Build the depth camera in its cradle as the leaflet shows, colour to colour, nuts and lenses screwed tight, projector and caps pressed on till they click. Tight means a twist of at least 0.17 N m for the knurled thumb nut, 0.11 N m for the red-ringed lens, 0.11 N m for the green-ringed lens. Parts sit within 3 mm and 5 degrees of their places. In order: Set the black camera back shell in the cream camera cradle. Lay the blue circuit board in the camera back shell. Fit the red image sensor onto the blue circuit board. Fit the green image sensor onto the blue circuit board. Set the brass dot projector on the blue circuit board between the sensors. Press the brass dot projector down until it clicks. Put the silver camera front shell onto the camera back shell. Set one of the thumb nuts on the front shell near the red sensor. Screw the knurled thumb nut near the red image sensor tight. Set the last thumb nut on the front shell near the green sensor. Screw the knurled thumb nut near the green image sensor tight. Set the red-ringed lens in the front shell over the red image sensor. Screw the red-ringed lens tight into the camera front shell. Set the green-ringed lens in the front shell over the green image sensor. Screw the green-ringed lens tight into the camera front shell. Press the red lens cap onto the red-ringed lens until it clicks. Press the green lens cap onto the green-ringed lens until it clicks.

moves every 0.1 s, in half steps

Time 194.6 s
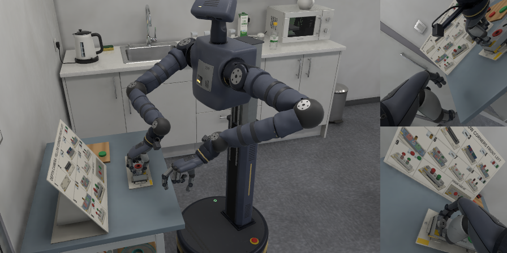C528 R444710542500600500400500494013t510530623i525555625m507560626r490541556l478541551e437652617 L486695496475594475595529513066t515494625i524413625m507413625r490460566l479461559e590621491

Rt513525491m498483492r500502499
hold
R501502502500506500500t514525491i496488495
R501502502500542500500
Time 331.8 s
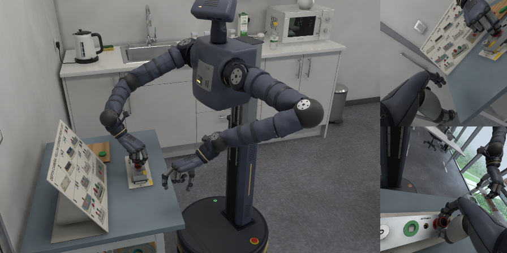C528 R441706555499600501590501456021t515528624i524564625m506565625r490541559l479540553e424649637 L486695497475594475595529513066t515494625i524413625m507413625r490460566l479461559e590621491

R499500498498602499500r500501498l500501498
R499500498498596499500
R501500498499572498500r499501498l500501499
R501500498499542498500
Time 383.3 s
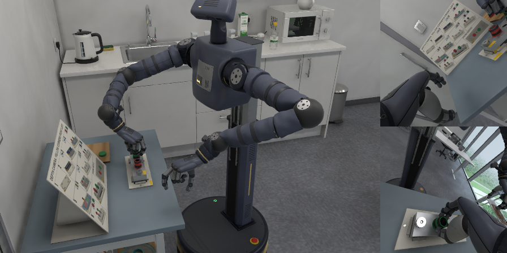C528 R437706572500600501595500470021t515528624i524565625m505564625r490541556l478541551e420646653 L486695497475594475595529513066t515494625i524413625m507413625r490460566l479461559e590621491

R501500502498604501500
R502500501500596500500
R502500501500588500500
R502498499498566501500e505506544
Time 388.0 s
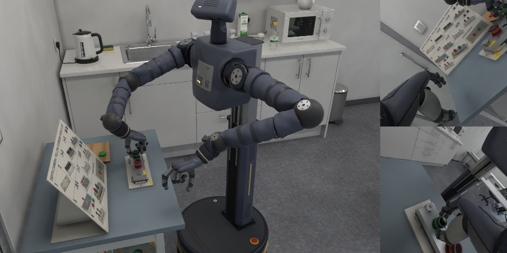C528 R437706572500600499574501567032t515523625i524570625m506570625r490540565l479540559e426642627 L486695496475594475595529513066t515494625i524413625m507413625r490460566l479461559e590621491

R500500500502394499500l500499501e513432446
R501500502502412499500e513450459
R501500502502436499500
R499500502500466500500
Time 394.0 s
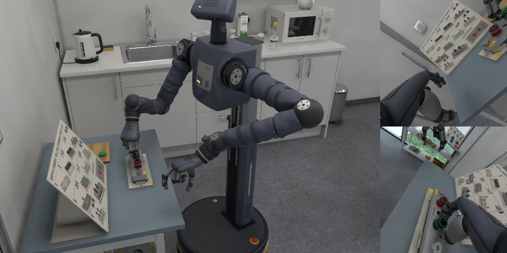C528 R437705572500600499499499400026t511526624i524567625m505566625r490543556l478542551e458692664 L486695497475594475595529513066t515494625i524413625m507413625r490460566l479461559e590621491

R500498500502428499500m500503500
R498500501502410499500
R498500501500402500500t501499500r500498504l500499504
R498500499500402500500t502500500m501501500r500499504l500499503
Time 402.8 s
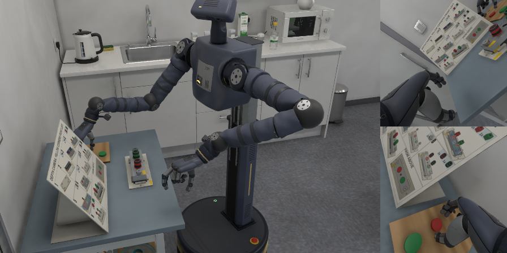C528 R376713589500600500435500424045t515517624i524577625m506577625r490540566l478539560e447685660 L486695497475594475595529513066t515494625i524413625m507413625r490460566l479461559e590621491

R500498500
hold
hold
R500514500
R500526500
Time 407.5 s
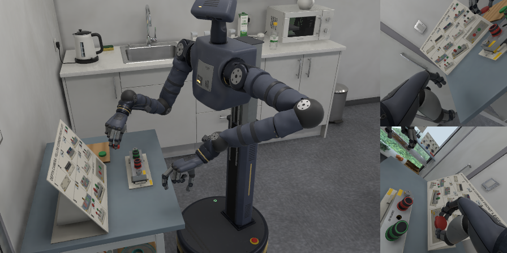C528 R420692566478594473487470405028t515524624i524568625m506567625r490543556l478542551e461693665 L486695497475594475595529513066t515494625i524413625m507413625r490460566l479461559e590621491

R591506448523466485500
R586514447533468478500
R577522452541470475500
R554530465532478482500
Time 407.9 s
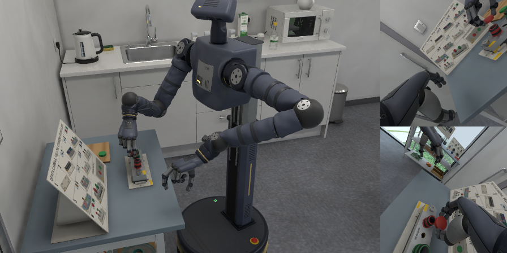C528 R438696556496600495507495400028t515524624i524568625m506567625r490543556l478542551e456689650 L486695496475594475595529513066t515494625i524413625m507413625r490460566l479461559e590621491

R530532483517488488500
R513522496507496494500
hold
hold
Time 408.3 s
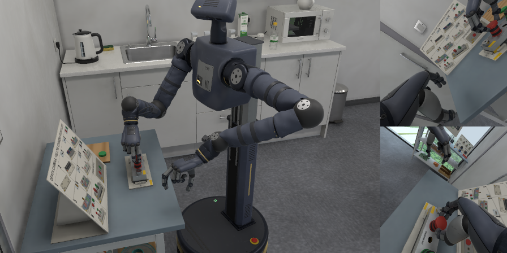C528 R441700555500600500510500401028t515524624i524568625m506567625r490543556l478542551e456689646 L486694497475593475595529513066t515494625i524413625m507413625r490460566l479461559e590621491

hold
R498500499
R498502501
R498504501
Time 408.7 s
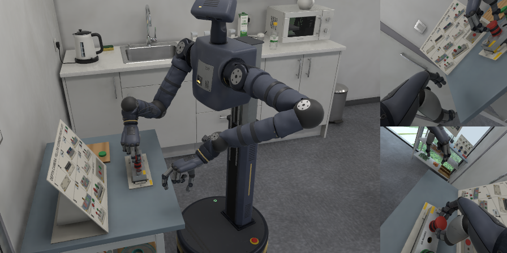C528 R441700555500600499510499401028t515524624i524568625m506567625r490543556l478542551e456689646 L486695496475594475595529513066t515494625i524413625m507413625r490460566l479461559e590621491

hold
R500506500
R500506500
hold
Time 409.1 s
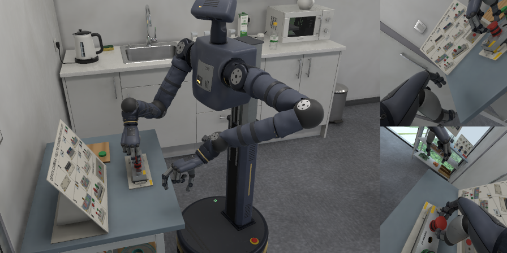C528 R441701555500600500510500400028t515524624i524568625m506567625r490543556l478542551e456689646 L486695497475594475595529513066t515494625i524413625m507413625r490460566l479461559e590621491

R501502502
hold
hold
R500504500t500520495i498490498m501489496
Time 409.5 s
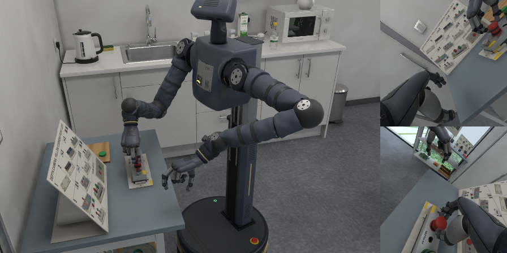C528 R441702555500600500510500400028t515524624i524568625m506567625r490543556l478542551e456689646 L486695497475594475595529513066t515494625i524413625m507413625r490460566l479461559e590621491

R500508500t502530489i498485495m500484493
R500510500t502532489i498484495
R500510500t503533488i498483495m499483493
R500512500
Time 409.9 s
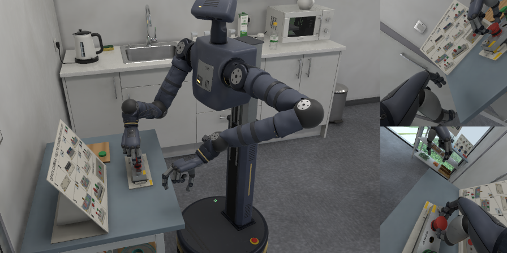C528 R441703555500600499510499400027t514524624i524566625m506567624r490543556l478542551e457689647 L486695497475593475595529513066t515494625i524413625m507413625r490460566l479461559e590621491

R500516500
R498520501
R498524501
hold
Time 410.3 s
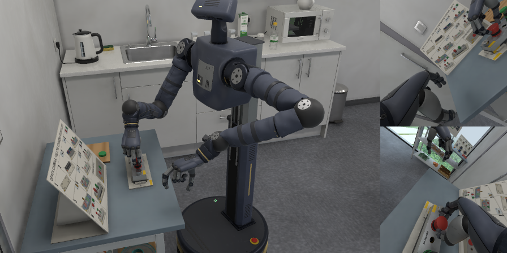C528 R441704555499600498510498401027t514524624i524566625m506566624r490543556l478542551e457690647 L486694497475593475595529513066t515494625i524413625m507413625r490460566l479461559e590621491

R498522501504500499500t504534488
hold
hold
R498514501
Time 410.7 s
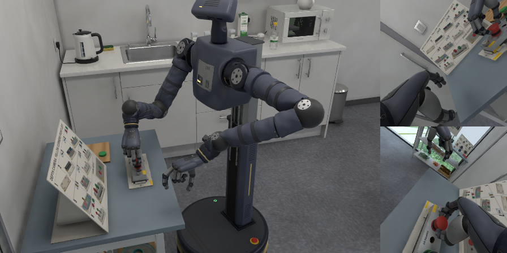C528 R441704555500600499510499400027t514524624i524566625m506566624r490543556l478542551e457689647 L486694497475593475595529513066t515494625i524413625m507413625r490460566l479461559e590621491

R498506501
R498500501
R498496501
R498494501
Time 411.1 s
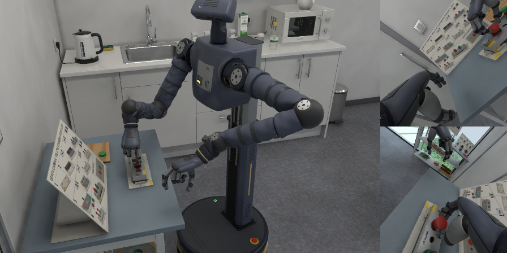C528 R441704555500600500510500401027t515524624i524566625m506566624r490543556l478542551e456689646 L486695496475594475595529513066t515494625i524413625m507413625r490460566l479461559e590621491

hold
hold
hold
R500500500t502518495i499492497m500492497
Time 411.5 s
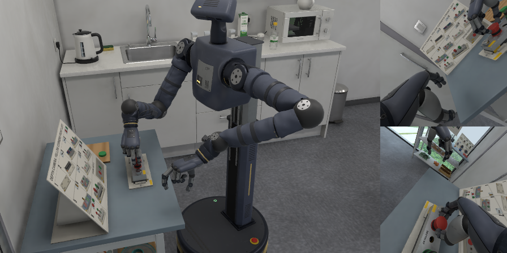C528 R441703555500600500510500401027t515524624i524566625m506566625r490543556l478542551e456689646 L486695496475594475595529513066t515494625i524413625m507413625r490460566l479461559e591621491

R500504500t500501500i500500501m500499500
Rt500499500i500502500m500501500
R500502500t500498500i500503500m500503500
Rt500497500i500504500m500504500
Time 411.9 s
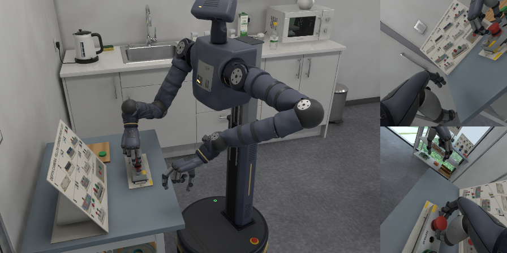C528 R441704555500600500510500400033t515521624i524569625m506569625r490543556l478542551e456689646 L486695497475594475595529513066t515494625i524413625m507413625r490460566l479461559e590621491

Rt500494500i500507500m500508500r500499502l500499501
Rm500505501r500497503l501498505
Rt500498500r500498506l500499503
Ri499501500m500501500r500499504l501498504
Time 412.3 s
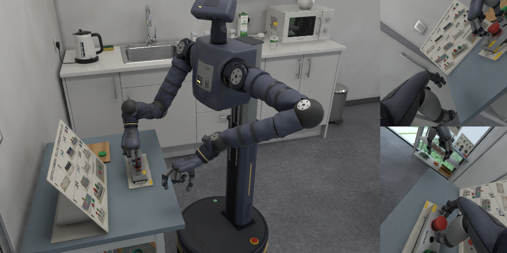C528 R441704555500600500510500400043t515517624i524575626m506575626r490540561l478540555e456689646 L486695497475594475595529513066t515494625i524413625m507413625r490460566l479461559e590621491

Rt500501500r500500503l501498503
R499488502498500501500t501500500i500501500m500502500r500500502
R495468506497500503500t500499500r500500502l500500502
R479458521486504510500r500500502
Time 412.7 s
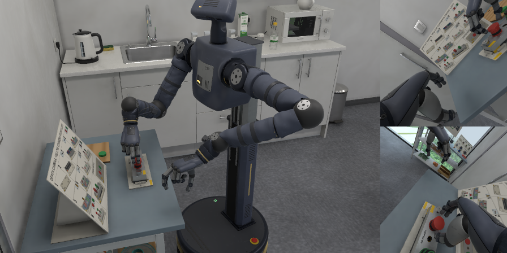C528 R440699555498600498510498401044t515517624i524576626m506576625r490540564l479539558e456689647 L486695496475594475595529513066t515494625i524413625m507413625r490460566l479461559e590621491

R455462545468508520500i500501500r500500502l500500501
R436472563463512524500r500500502l500500502
R426482572469512522500
R421492570480514516500
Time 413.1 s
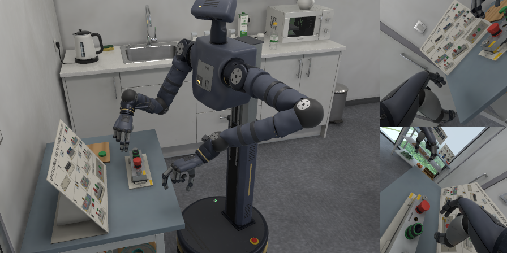C528 R425694568481595476504476403045t515516625i524577626m506577625r490540566l478539560e458692664 L486694497475593475595529513066t515494625i524413625m507413625r490460566l479461559e590621491

R420498566491514511500e497492568
R419502564499514504500e485484553
R419506564508514498500e476480539
R420518562514514490500e469478522
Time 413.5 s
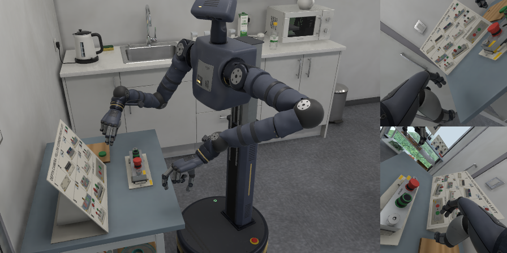C528 R408695582478595479494477403045t515516625i524577626m506577625r490540566l478539560e455689675 L486695497475594475595529513066t515494625i524413625m507413625r490460566l479461559e590621491

R425536556520514482500
R431556548524512474500
R439566539524510470500
R455562530520506475500
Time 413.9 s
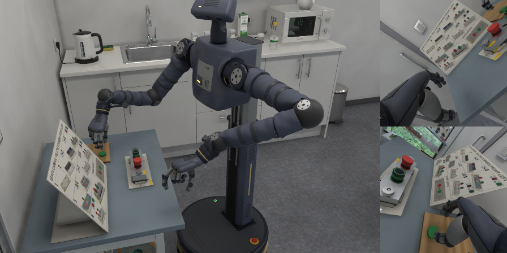C528 R394707592496600496483496402045t515516625i524577626m506577625r490540566l478539560e448684675 L486695497475594475595529513066t515494625i524413625m507413625r490460566l479461559e590621491

R476552518512504486500
R492534507
R501516502502500499500
hold
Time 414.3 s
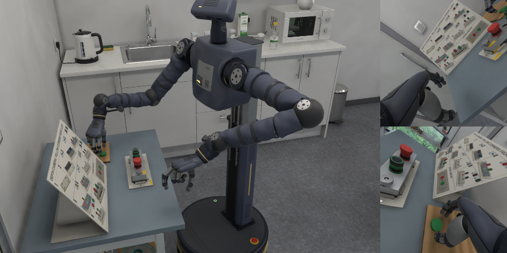C528 R393713594500600500482500402045t515516625i524577626m506577625r490540566l478539560e447684673 L486695497475594475595529513066t515494625i524413625m507413625r490460566l479461559e590621491

hold
hold
R500514500
R500526500
R502530499
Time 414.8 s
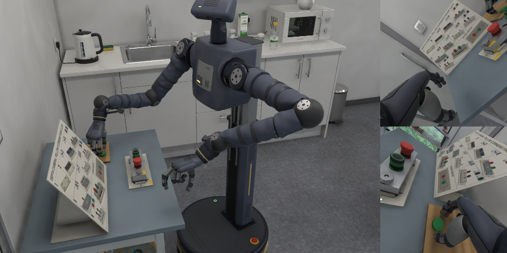C528 R393716594500600500482500402045t515516625i524577626m506577625r490540566l478539560e447684673 L486695497475594475595529513066t515494625i524413625m507413625r490460566l479461559e590621491

R500524500
R500514500
hold
hold
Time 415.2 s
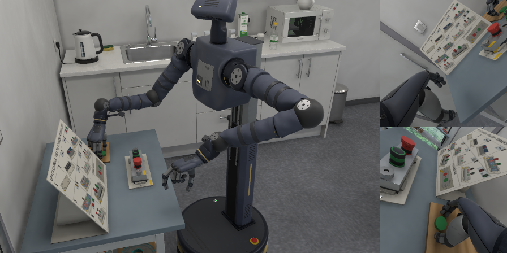C528 R393719594500600500482500402045t515516624i524577626m506576625r490540566l478539560e448685673 L486695497475594475595529513066t515494625i524413625m507413625r490460566l479461559e590621491

Rt500505500i500494500m500495500
hold
Rt500505500m500495500
Rt500505500i500494500m500495500
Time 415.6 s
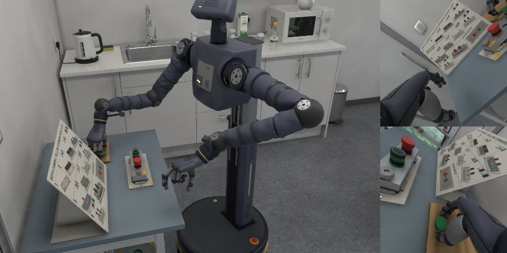C528 R393719594500600500482500402036t515520625i524571626m506571625r490540566l478539560e448685673 L486695497475594475595529513066t515494625i524413625m507413625r490460566l479461559e590621491

Rt500505500i500494500m500495500
Rt500505500i500494500m500495500
Rt500501500m500497500
Rt501508499i499496499m500497499l501500499
Rt501515497i499494498m500495498r500500497l501500497
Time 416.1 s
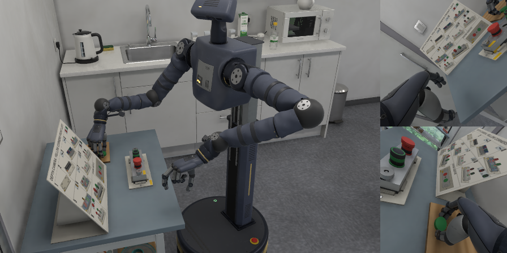C528 R393719594500600500482500402031t515521625i524567626m506567626r490540566l479539560e448685673 L486695497475594475595529513066t515494625i524413625m507413625r490460566l479461559e590621491

Rt502520495i499492498m500493497
Ri499492498r500500497l501500497
Rt502520495i498490498m500491497r500500497l501501497
Ri498490497
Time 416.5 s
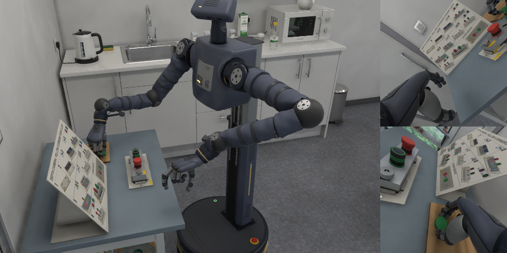C528 R393719594500600500482500402028t515524624i524566626m506567625r490540562l479539556e448685673 L486695497475594475595529513066t515494625i524413625m507413625r490460566l479461559e590621491

Rr500500497l500500498
Rr500500497l500500498
R500490500t501517496i499491498m500492497l500500498
R502470499499500502500t501519495m500491497r500501498l500501498
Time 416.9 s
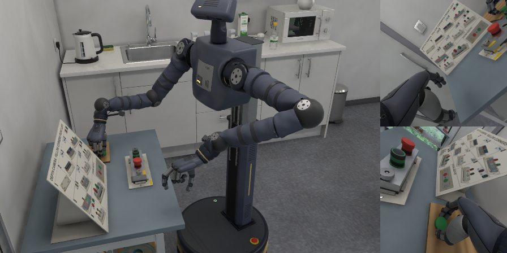C528 R393718594500600500482500402028t515523625i524566626m506567625r490540558l479540553e448685673 L486695497475594475595529513066t515494625i524413625m507413625r490460566l479461559e590621491

R520454492492496509500t501516496i499492498m500492497
R550452479485490519500r500501499l500501499
R572456470482486524500t501517496i498491498r499501499l500501499
R580456468484484522500t502519495i498490497m499491497
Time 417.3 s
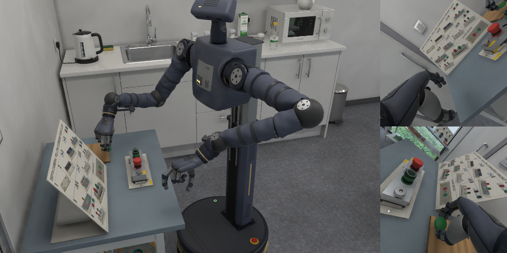C528 R404707589486598489491488401029t515523625i524566626m507567625r490541557l478541552e453687677 L486695497475594475595529513066t515494625i524413625m507413625r490460566l479461559e590621491

R581458463488484514500r499501499l500501499
R578460462492484507500r500501499
R578462460499484498500r500502499
R579466457508484491500
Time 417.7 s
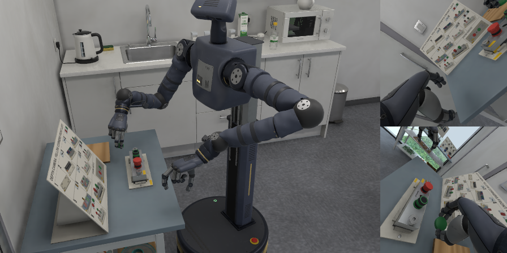C528 R418700581484597483502483401028t515523625i524566626m506567625r490542556l478542551e457690676 L486695497475594475595529513066t515494625i524413625m507413625r490460566l479461559e590621491

R579474457516484485500
R577486456525482478500
R562502463523486480500
R537518478515492487500
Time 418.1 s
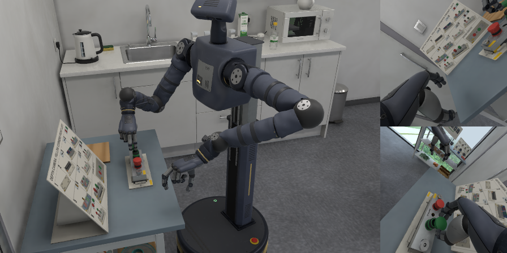C528 R436698572498600498512498401028t515523624i524566626m506567625r490543556l478542551e453689662 L486695496475594475595529513066t515494625i524413625m507413625r490460566l479461559e590621491

R517522493507496494500
hold
R500504500
hold
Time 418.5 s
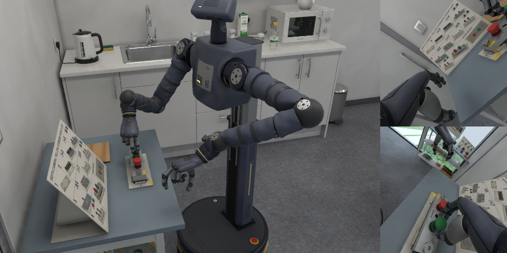C528 R437700572500600500513500401028t515523624i524566626m506567625r490543556l478542551e453689661 L486695497475594475595529513066t515494625i524413625m507413625r490460566l479461559e590621491

hold
hold
R499502502
R499504502
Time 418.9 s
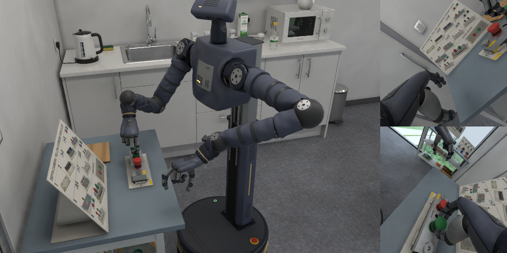C528 R437700572500600500514500401028t515523624i524566626m506567625r490543556l478542551e453689661 L486695497475594475595529513066t515494625i524413625m507413625r490460566l479461559e590621491

R498506501
R500506500
R500506500
hold
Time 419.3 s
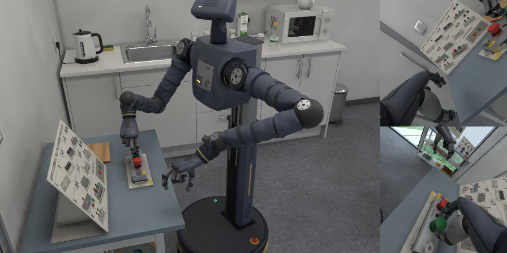C528 R437701572500600500513500401028t515523624i524566626m506567625r490543556l478542551e454689662 L486695497475594475595529513066t515494625i524413625m507413625r490460566l479461559e590621491

hold
hold
R500500500
R500498500
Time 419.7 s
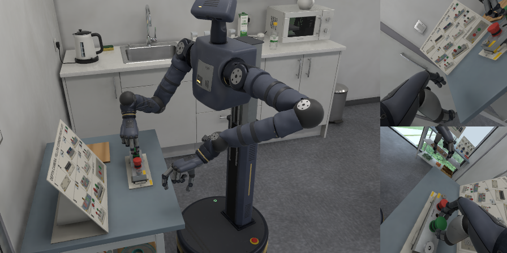C528 R437701572500600500513500401028t515523624i524566625m506567625r490543556l478542551e454689662 L486695497475594475595529513066t515494625i524413625m507413625r490460566l479461559e590621491

hold
hold
hold
Rt501519495
R499502498
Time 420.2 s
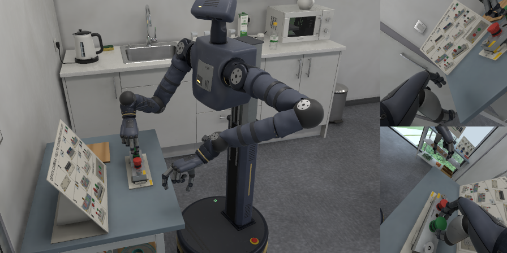C528 R437701572500600500513500401028t515523624i524566625m506567625r490543556l478542551e454689661 L486695497475594475595529513066t515494625i524413625m507413625r490460566l479461559e590621491

R501502498
R502502499
R502502501
R501502502
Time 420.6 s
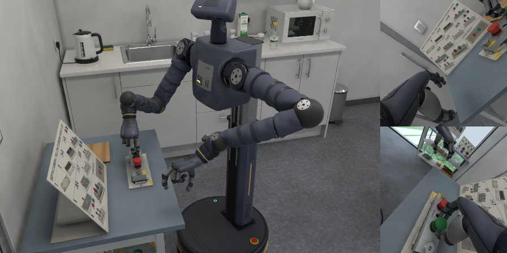C528 R437701572500600500513500401028t514523624i524566625m506567625r490543556l478542551e454689662 L486695497475594475595529513066t515494625i524413625m507413625r490460566l479461559e590621491

R498502501
hold
R498500499
hold
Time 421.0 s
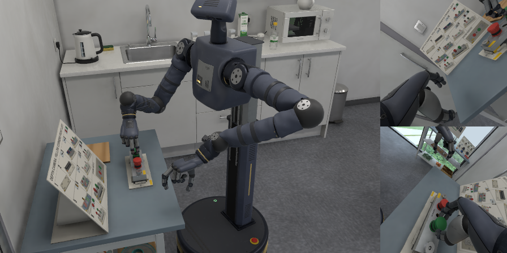C528 R437702572500600500513500401028t514523624i524566625m506567625r490543556l478542551e454689662 L486695497475594475595529513066t515494625i524413625m507413625r490460566l479461559e590621491

R501500498
hold
R502500499
R501502502
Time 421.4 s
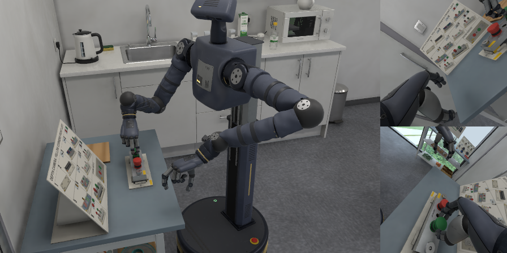C528 R437702572500600500513500401028t514523624i524566625m506567625r490543556l478542551e454689662 L486695497475594475595529513066t515494625i524413625m507413625r490460566l479461559e590621491

R498502501
hold
hold
R500500500
hold
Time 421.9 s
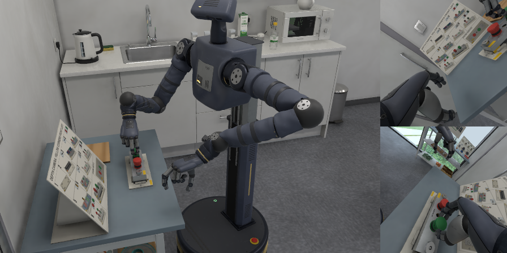C528 R437702572500600500513500401028t514523624i524566625m506567625r490543556l478542551e454689662 L486695497475594475595529513066t515494625i524413625m507413625r490460566l479461559e590621491

Rt502523494i498489497m500489496
R500504500t503533489i497484495m500485494
R500508500t504535487i497483494m500484493
R500512500t504536487m500483493
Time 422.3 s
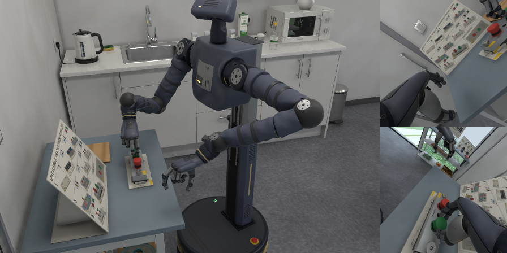C528 R437703572500600500513500401027t514524624i523565625m506566625r490543556l478542551e454690662 L486695497475594475595529513066t515494625i524413625m507413625r490460566l479461559e590621491

R500512500i498483494
R498516501
R498520501
R498522501
